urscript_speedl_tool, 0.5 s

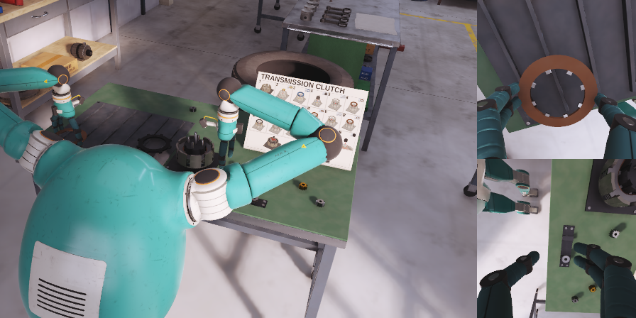R 20 774 1111, 0 100 1, 16 -1 99, 52, tips 0 -35 145, 12 34 146, -12 35 147. L -544 884 1350, 1 100 1, 78 0 -62, 110, tips 0 67 146, 12 -61 147, -12 -60 146. Base. Camera 945, 5 57 82, 100 -8 0

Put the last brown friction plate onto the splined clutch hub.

speedl(in_tool([0.000, 0.000, 0.000, 0.00, 0.00, 0.00]), a=5) # right
rq_move(150) # right
set_thumb([0.000, 0.000, 0.000]) # right
set_index([0.000, 0.000, 0.000]) # right
set_middle([0.000, 0.000, 0.000]) # right
speedl(in_tool([0.127, 0.182, -0.049, -0.01, -0.01, 0.00]), a=5) # left
rq_move(62) # left
set_thumb([0.000, 0.000, 0.000]) # left
set_index([0.000, 0.000, 0.000]) # left
set_middle([0.000, 0.000, 0.000]) # left
set_base([0.000, 0.000, 0.000])
